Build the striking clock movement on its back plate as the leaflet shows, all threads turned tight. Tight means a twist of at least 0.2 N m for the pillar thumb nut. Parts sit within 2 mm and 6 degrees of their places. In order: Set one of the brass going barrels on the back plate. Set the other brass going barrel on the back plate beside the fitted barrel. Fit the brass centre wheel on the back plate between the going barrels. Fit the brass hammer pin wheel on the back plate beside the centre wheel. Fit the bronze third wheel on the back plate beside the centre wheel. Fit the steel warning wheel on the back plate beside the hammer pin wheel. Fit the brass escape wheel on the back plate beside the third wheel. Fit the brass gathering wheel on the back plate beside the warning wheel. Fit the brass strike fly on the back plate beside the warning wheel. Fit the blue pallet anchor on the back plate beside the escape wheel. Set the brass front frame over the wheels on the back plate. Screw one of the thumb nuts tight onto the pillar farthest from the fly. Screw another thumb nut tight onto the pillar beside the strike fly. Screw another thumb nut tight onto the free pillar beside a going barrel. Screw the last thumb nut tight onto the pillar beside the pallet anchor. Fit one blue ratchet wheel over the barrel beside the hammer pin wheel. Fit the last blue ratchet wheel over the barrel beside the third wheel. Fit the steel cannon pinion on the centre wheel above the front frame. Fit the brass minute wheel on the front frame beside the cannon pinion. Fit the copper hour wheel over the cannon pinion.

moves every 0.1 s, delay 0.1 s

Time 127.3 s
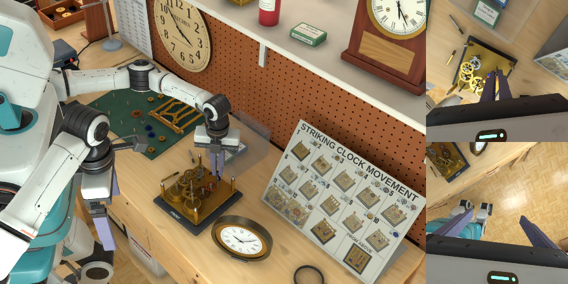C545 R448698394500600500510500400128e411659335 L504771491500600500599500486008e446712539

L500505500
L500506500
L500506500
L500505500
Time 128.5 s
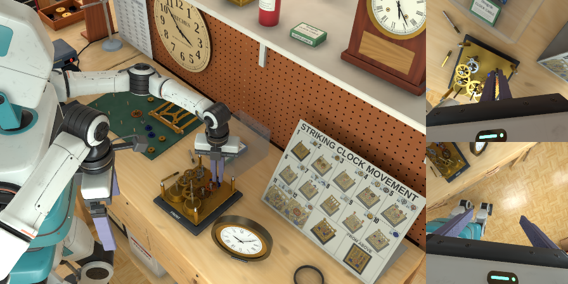C545 R448698394500600500510500400128e411659335 L504779491500600500599500486008e445715538

hold
L500501500500500500510
L500501500500500500507
hold
hold
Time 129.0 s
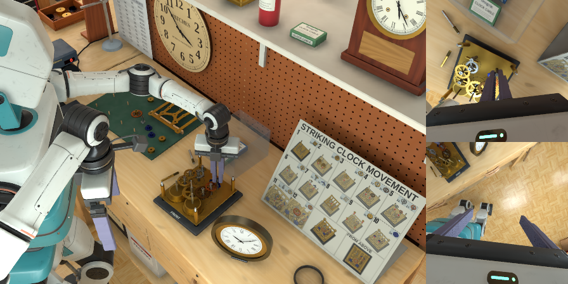C545 R448698394500600500510500400128e411659335 L504779491500600500599500486009e445715538

hold
hold
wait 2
L500489501
L498478503500500500505
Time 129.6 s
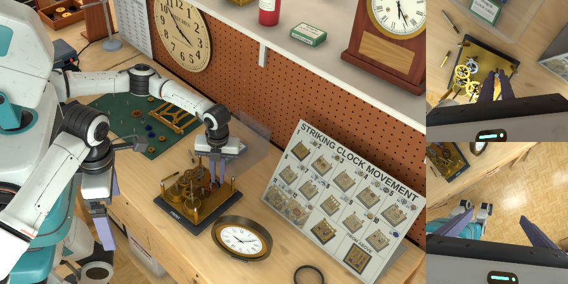C545 R448698394500600500510500400128e411659335 L504780491500600500599500486015e445715538

L489476514
L480481528
L472488540500504501500
L467494547500507501500
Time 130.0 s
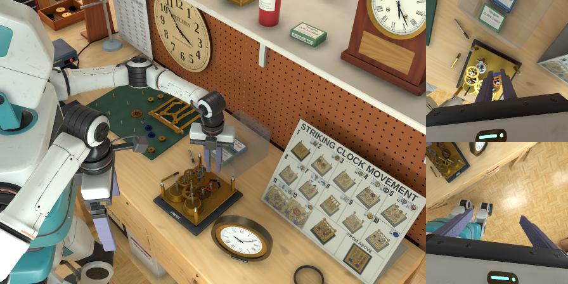C545 R448698394500600500510500400128e411659335 L499771497501600500599499486020e443712546

L465498551500509501500
L467500553500511501500
L470501554500511501500
L472501555500511501500
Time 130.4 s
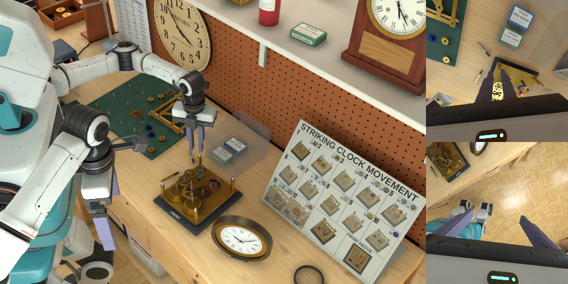C545 R448698394500600500510500400128e411659335 L485769518501600500596499473020e428712567

L476500557500511501500
L480500558500511501500
L483501559500511501500
L487502560501510501500
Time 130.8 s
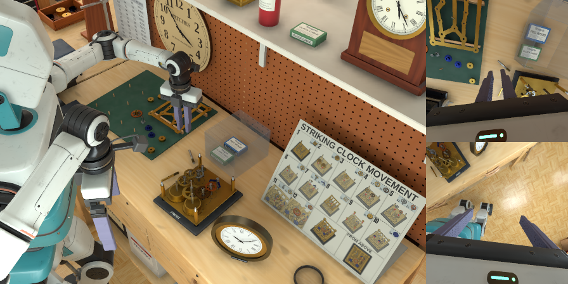C545 R448698394500600500510500400128e411659335 L474769543501600499590499457020e410711581

L491504561501510501500
L494507560501511500500
L496511559500511500500
L497516556500510500500
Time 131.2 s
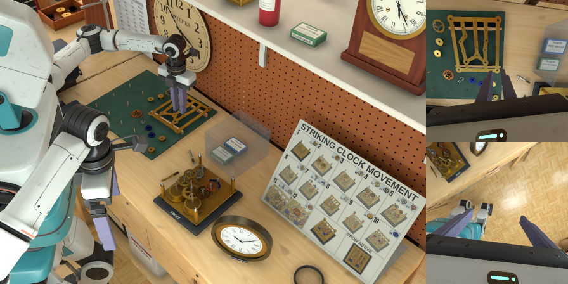C545 R448698394500600500510500400128e411659335 L470771569500600500582500443020e397709587

L499522546501509500500
L500526535501507500500
L500525520501504500500
L500521508
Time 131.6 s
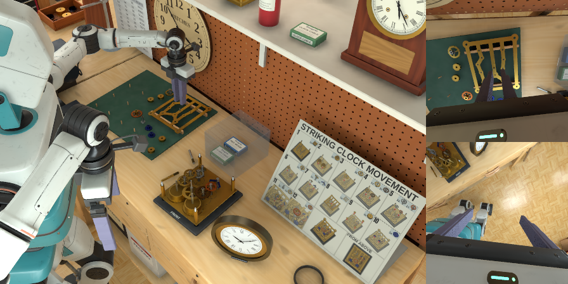C545 R448698394500600500510500400128e411659335 L469780589500600499574500433020e394711588

L500512502
hold
hold
hold
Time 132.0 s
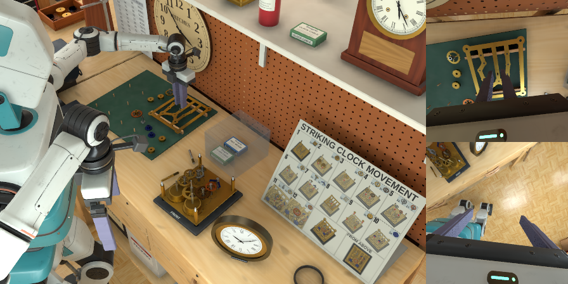C545 R448698394500600500510500400128e411659335 L469786591500600500573500432020e394712588

L500505500
L501511500
L501514500
L500514499
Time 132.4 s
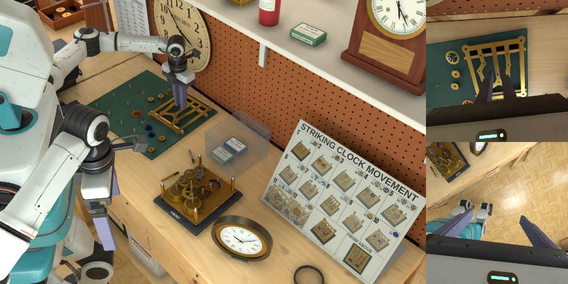C545 R448698394500600500510500400128e411659335 L469788591500600500574500432020e394713588

L500512499
L500509500
L500505500
hold
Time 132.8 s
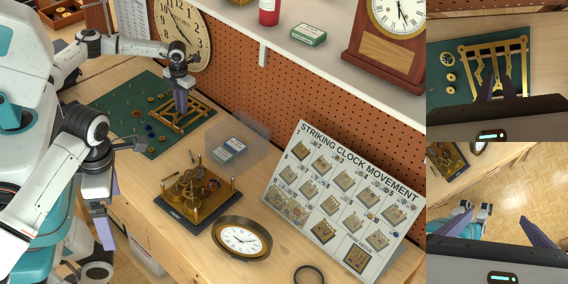C545 R448698394500600500510500400128e411659335 L469793591500600500573500432020e395714587

hold
L500500500500500500480
hold
hold
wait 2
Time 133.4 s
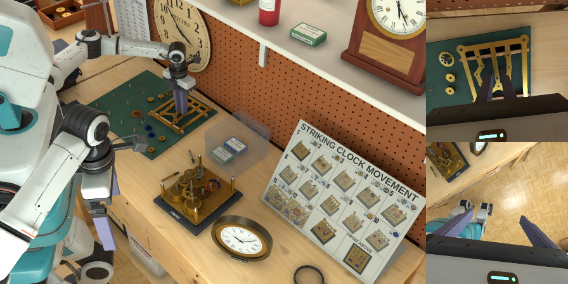C545 R448698394500600500510500400128e411659335 L469793591500600500573500432015e395714587

hold
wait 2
L500488500
L501475498
L502461491
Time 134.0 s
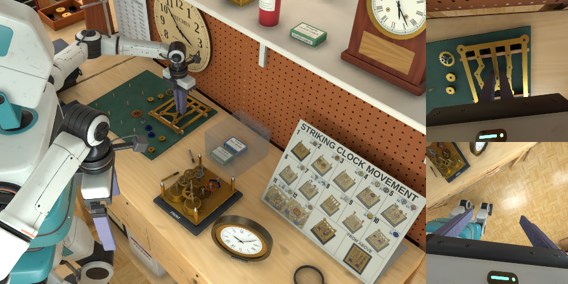C545 R448698394500600500510500400128e411659335 L469792591499600500573500432012e395714587

L504454481
L506454468
L509458455e512490497
L511466446
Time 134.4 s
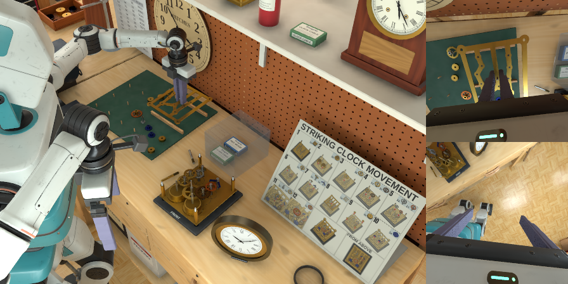C545 R448698394500600500510500400128e411659335 L470774583500600500574500432012e395710588

L511472441
L511479439500501500500
L512484438
L512488437
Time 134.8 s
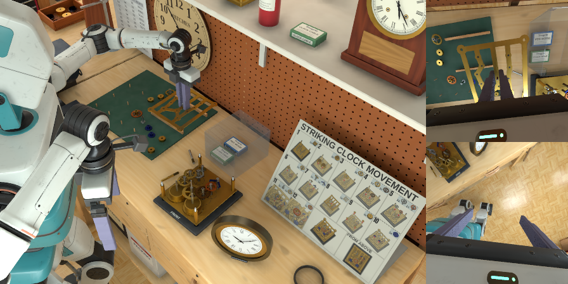C545 R448698394500600500510500400128e411659335 L475762559500600501573501432012e406708584

L512490436
L512493436499501500500
L512495436e535498471
L512496437e535495467
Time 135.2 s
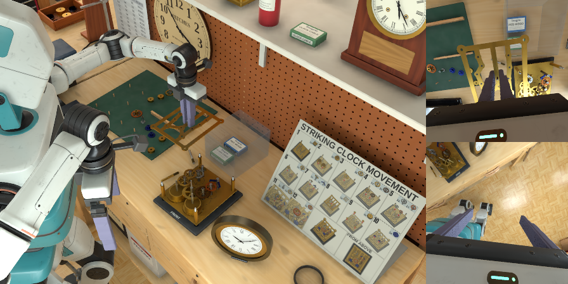C545 R448698394500600500510500400128e411659335 L481758531500600501573501432012e422708574

L512497437e534491463
L512502438e530489463
L511506441
L509514453
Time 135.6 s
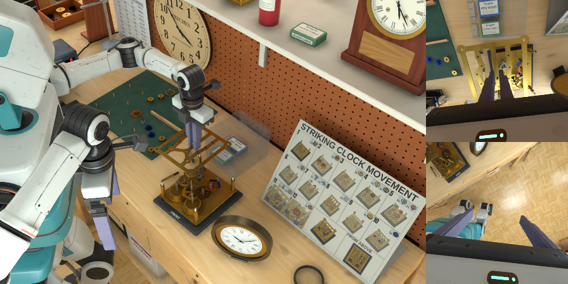C545 R448698394500600500510500400128e411659335 L486758504499600501573501431012e437704558

L506520467
L503522483
L501517495
L500509500
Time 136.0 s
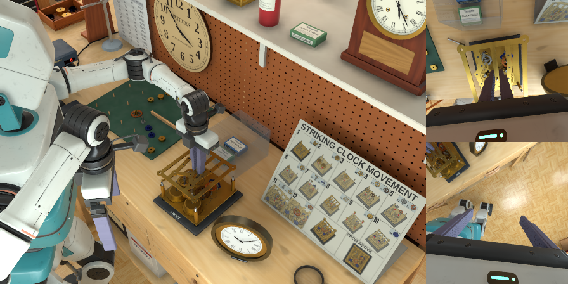C545 R448698394500600500510500400128e411660335 L489766488500600501573501431012e443707547

hold
hold
hold
L500499500
L500500500
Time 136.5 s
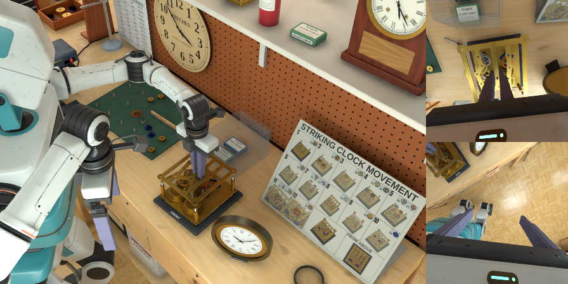C545 R448698394500600500510500400128e411660335 L489768488500600500573500431012e443709547

L500502500
L500503500
L500504500
L500505499
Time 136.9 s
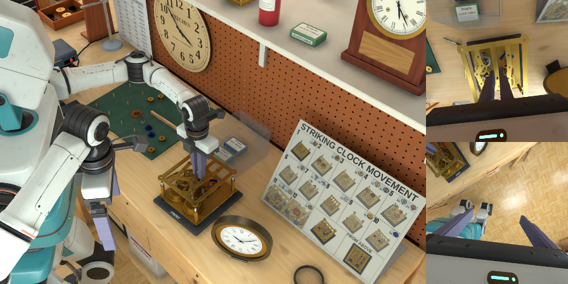C545 R448698394500600500510500400128e411660335 L489770488500600500573500431012e443709547

L499505499
L499504500
L500504500
L500504500
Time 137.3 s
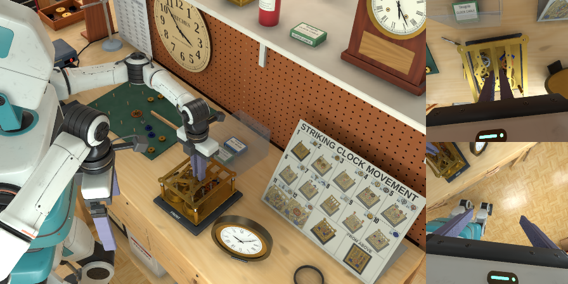C545 R448698394500600500510500400128e411660335 L489772488500600500573500431012e443710547

L500505500
L500505500
L500504500
L500504500
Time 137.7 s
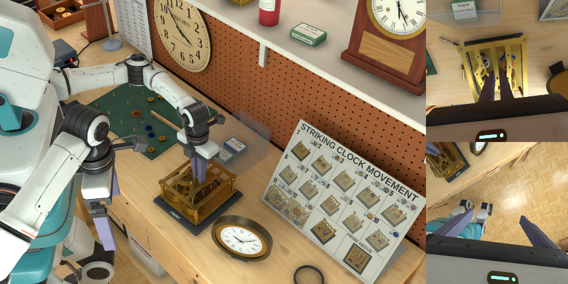C545 R448698394500600500510500400128e411660335 L489775488500600500573500431012e443712547

L499505500
L499505500
L500504500
L500502500
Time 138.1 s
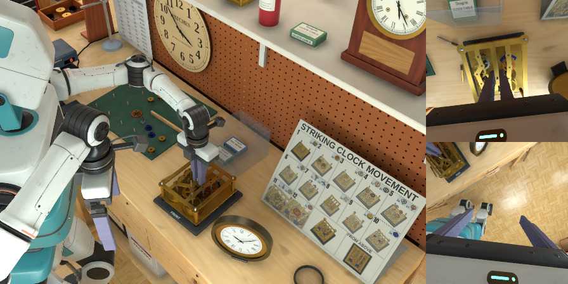C545 R448698394500600500510500400128e411660335 L489778488500600500573500431012e442713547

hold
hold
L500500500500500500510
L500500500500500500507
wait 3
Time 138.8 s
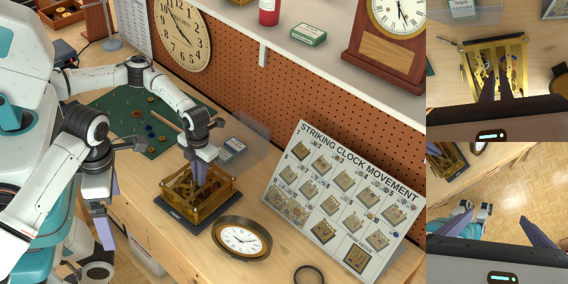C545 R448698394500600500510500400128e411660335 L489778488500600500573500431019e442713547

hold
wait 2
L500489500
L500477500500500500522
L499464501500499500500
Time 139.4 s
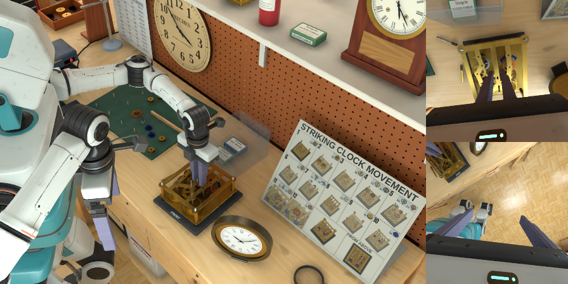C545 R448698394500600500510500400128e411660335 L489777488500600500573500431019e442713547

L495460506500495500500
L482469521500484500500
L468484537500472500500
L460495546500467500500
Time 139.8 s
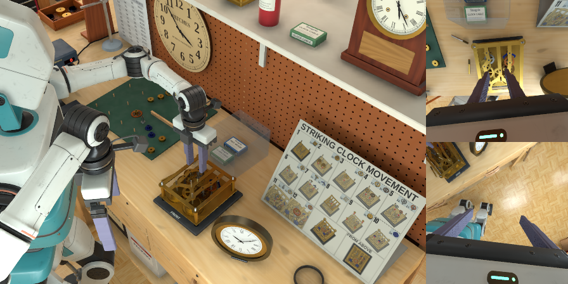C545 R448698394500600500510500400128e411660335 L486762492500600500580500440041e441706551

L458502548500466501500
L458507547500466501500
L459511547500465501500
L459516546500465502500
